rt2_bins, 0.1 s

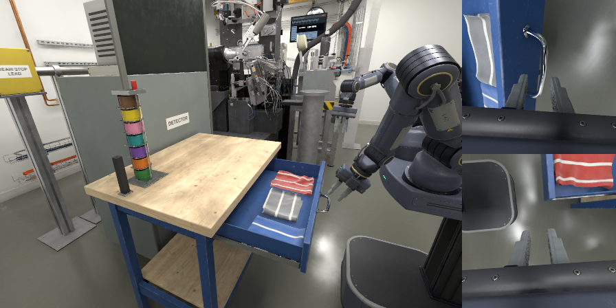R 375 -145 932, 8 24 -97, 100 0 8, 24. L 358 233 768, 49 0 -87, -87 0 -49, 32. Base. Camera 395 1065 1247, 42 -83 -37, -90 -44 -3

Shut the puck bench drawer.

0 128 128 128 128 128 128 199 128 129 120 129 124 128 182 128 128 128
